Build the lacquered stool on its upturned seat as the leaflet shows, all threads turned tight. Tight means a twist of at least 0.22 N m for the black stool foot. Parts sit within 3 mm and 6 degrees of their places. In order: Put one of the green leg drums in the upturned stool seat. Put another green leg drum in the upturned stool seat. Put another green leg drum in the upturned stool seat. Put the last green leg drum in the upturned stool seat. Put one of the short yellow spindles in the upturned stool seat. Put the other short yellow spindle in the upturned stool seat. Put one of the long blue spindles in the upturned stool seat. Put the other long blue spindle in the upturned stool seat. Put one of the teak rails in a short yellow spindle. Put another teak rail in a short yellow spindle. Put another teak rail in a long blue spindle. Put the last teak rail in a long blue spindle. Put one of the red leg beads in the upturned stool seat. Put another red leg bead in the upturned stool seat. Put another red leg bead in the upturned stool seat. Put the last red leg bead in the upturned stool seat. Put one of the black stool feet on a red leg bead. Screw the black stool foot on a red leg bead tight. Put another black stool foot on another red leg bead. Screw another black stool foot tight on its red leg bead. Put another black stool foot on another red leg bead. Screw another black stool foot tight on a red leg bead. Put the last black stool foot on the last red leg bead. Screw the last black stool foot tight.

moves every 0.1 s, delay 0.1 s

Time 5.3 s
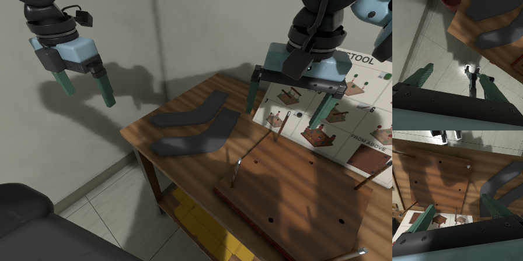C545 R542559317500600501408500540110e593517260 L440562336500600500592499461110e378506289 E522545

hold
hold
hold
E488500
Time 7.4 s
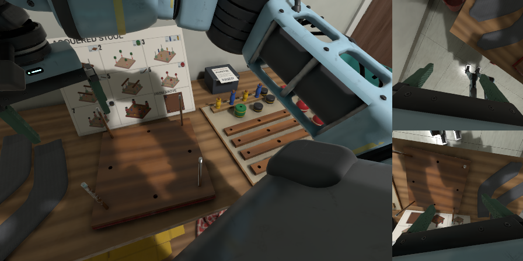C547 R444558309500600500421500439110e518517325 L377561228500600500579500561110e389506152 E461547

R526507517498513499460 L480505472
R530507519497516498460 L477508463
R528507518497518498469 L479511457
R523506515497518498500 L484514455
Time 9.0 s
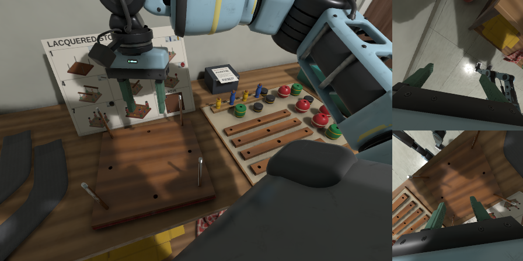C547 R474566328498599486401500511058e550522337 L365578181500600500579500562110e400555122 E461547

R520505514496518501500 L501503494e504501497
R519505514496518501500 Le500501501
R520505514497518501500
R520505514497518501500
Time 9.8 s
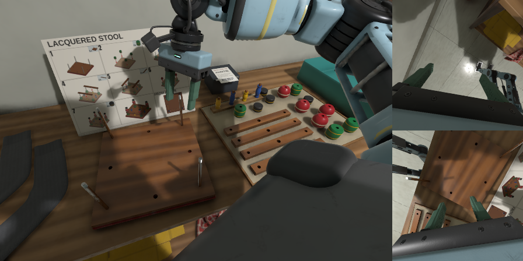C547 R491570340484597480421500561058e574528338 L366580179500600500579500562110e402557120 E461547

R519505515498517502500
R519505515498518502500
R519505514498518503500
R520505514498518503500
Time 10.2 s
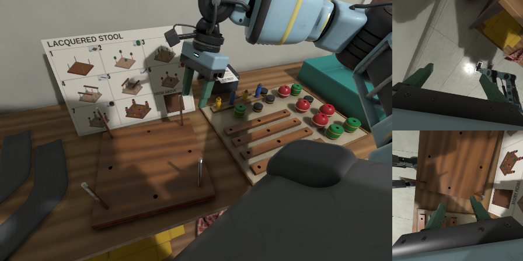C547 R501573347474595482443500582058e588532334 L366580179500600500579500562110e402557120 E461547

R520505515498518503500
R519505515498518503500
R519505515499518503500
R520505515499517503500
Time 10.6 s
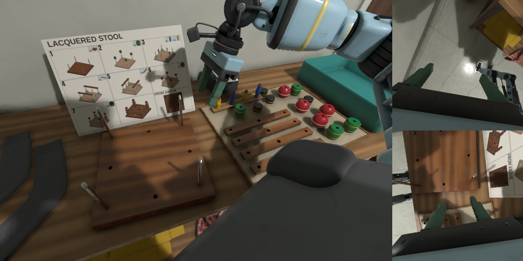C547 R509575354466593488467500595058e599536329 L366580179500600500579500562110e402557120 E461547

R520505516499517503500
R520505516499518503500
R520505516500518503500
R520505516500518504500
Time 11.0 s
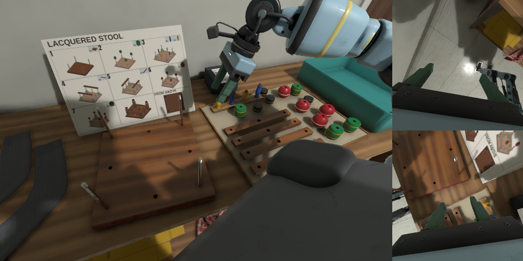C547 R517577360460591496490500600058e605538325 L366580179500600500579500562110e402557119 E461547

R520505516500518504500
R520506516500518503500
R520507516501518503500
R522510518501518503500
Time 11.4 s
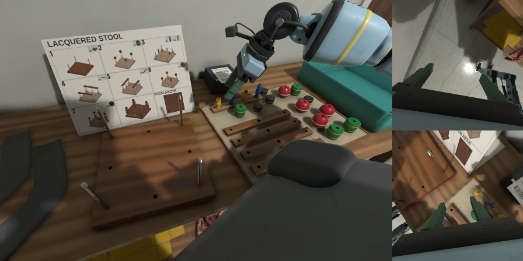C547 R527580367455589509521500598058e615540318 L366580179500600500579500562110e402557119 E461547

R527518521501517503500
R529526521501515503500
R524530517501511502500
R516529511501507501500
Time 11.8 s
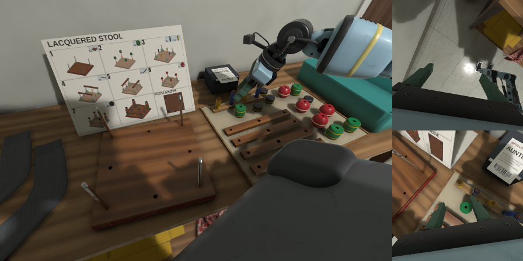C547 R537588375455587519540500592058e620542313 L366580179500600500579500562110e402557120 E461547

R507524505501504501500
R502517502
R501508500
hold
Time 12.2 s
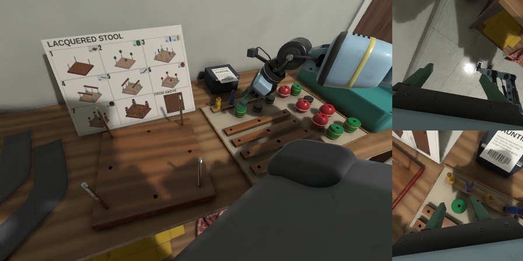C547 R540598377455586523545500589058e621543311 L366580179500600500579500562110e402557120 E461547

R500500500
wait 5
R499499500
hold
hold
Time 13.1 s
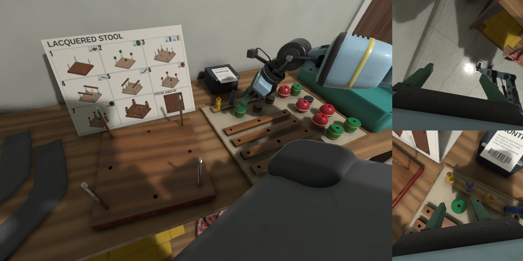C547 R540598377455586523545500589058e621543311 L366580179500600500579500562110e402557120 E461547

R499510499
R498520499
R499523500
R500521500
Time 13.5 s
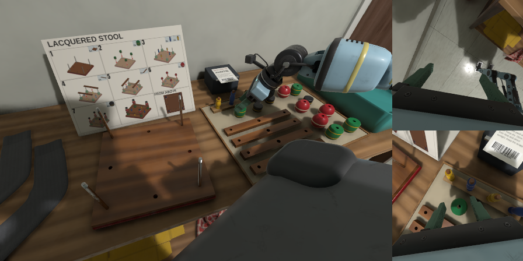C547 R540604377455586522545500590058e620543312 L366580179500600500579500562110e402557120 E461547

R500517500
R500512500
R500506500
hold
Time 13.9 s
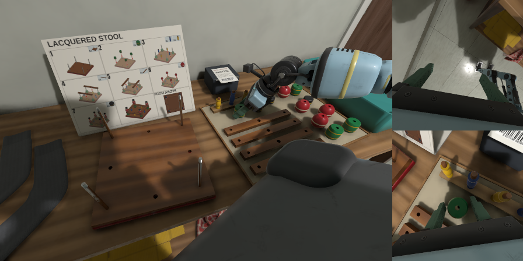C547 R540610377455586523545500590058e620544313 L366580179500600500579500562110e402557120 E461547

hold
R500500500500500499460
R500500500500500499460
R500500500500500500460
R500500500500500500461
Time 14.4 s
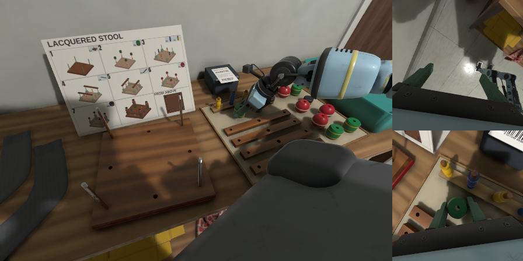C547 R540610377456587523545500589039e620544313 L366580179500600500579500562110e402557120 E461547

hold
hold
R500488500
R499474499
R493462498
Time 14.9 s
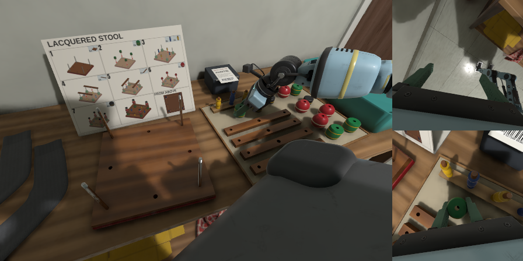C547 R540606377455587523545499589038e620543312 L366580179500600500579500562110e402557119 E461547

R485455496
R475455492
R468460490
R462467488
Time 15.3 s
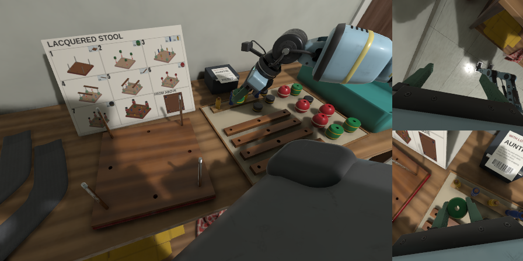C547 R532588374455587523545500589038e617542316 L366580179500600500579500562110e402557120 E461547

R457470487
R454476485e473491522 Le500501500
R452479485
R452482485 L500500500
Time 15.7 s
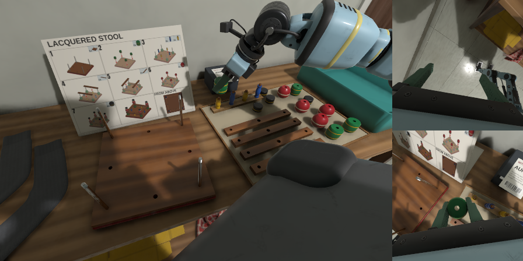C547 R515577369456587522545500589038e609540323 L366580179500600500579500562110e402557120 E461547

R450485484500500501500
R450488484
R450490483
R449492483e455490516
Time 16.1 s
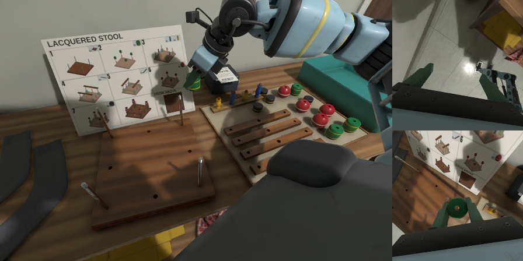C547 R491569362455586522545500589038e588535334 L366579179500600500579500562110e402557120 E461547

R448494484e454488511
R448496484
R449499483
R449499483
